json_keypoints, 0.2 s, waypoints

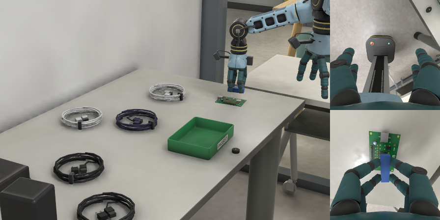R 319 -678 55, 0 1 -100, -53 -84 -1, 12, tips 19 -14 130, 19 15 131, -19 14 131, -19 -14 131. L 343 -65 283, 0 0 -100, 0 -100 0, 112, tips 19 66 131, 19 -66 131, -19 -66 131, -19 66 131. Camera 1026 1110 743, -22 -90 -38, -97 23 1
{"right": {"points": [319.1, -679.4, 174.8, 328.0, -664.6, 54.9, 310.7, -691.9, 54.7], "thumb": [18.6, -13.7, 130.2], "index": [18.6, 14.9, 130.9], "middle": [-18.6, 14.5, 130.9], "ring": [-18.6, -14.1, 130.7]}, "left": {"points": [343.0, -65.3, 403.1, 342.9, -131.0, 283.0, 342.8, 0.7, 283.2], "thumb": [18.6, 66.1, 131.0], "index": [18.6, -66.1, 131.1], "middle": [-18.6, -66.1, 131.1], "ring": [-18.6, 66.1, 131.0]}}

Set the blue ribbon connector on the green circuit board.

{"right": {"points": [318.5, -685.4, 174.4, 324.3, -676.8, 54.5, 313.7, -694.0, 54.4], "thumb": [18.6, -2.6, 125.4], "index": [18.6, -3.7, 122.7], "middle": [-18.6, -3.4, 122.8], "ring": [-18.6, 3.6, 122.8]}, "left": {"points": [342.8, -65.2, 403.1, 342.8, -130.9, 283.0, 342.7, 0.8, 283.1]}}
